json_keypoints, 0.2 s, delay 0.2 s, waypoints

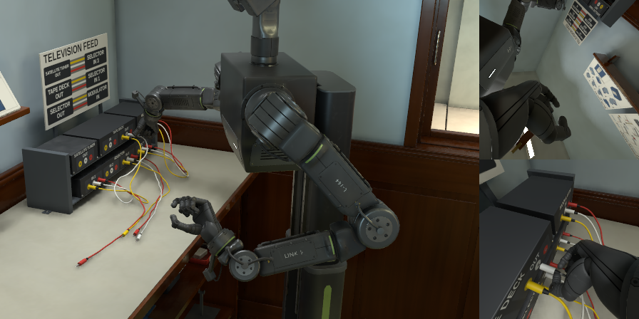R 307 -773 140, 63 0 -78, -47 -80 -38, 3, tips 14 28 90, 15 51 92, 6 36 62, -8 34 55, -18 33 50. L 286 155 291, 91 3 41, 17 89 -43, 11, tips 14 -23 91, 14 -56 92, 6 -37 63, -8 -34 56, -18 -33 50. Base. Camera 421 1407 892, -21 -91 -36, -98 21 3
{"right": {"points": [231.9, -772.7, 233.7, 312.6, -763.3, 144.6, 301.8, -782.0, 135.9], "thumb": [14.3, 27.6, 90.3], "index": [14.9, 50.8, 91.8], "middle": [5.7, 36.3, 62.2], "ring": [-8.4, 33.9, 55.4], "little": [-17.6, 33.1, 50.2]}, "left": {"points": [176.5, 151.8, 242.3, 288.5, 168.6, 284.6, 283.4, 141.5, 297.9], "thumb": [14.3, -23.1, 90.7], "index": [14.3, -55.7, 92.1], "middle": [5.6, -36.9, 62.6], "ring": [-8.3, -33.9, 55.7], "little": [-18.0, -33.0, 50.2]}, "base": [0.0, 0.0, 0.000]}

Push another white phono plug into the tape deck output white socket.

{"right": {"points": [232.4, -773.0, 233.2, 312.5, -764.7, 143.7, 302.9, -781.1, 136.0], "thumb": [14.3, 30.8, 90.3], "index": [15.8, 42.7, 91.0], "middle": [5.7, 36.6, 61.7], "ring": [-8.5, 33.9, 54.6], "little": [-17.4, 33.1, 50.4]}, "left": {"points": [176.2, 151.6, 242.2, 288.2, 168.5, 284.7, 283.1, 141.4, 298.0], "thumb": [14.4, -22.5, 90.7], "index": [14.3, -55.5, 92.0], "middle": [5.5, -36.9, 62.7], "ring": [-8.5, -34.1, 54.9], "little": [-17.2, -33.1, 48.9]}, "base": [0.1, -0.1, 0.000]}
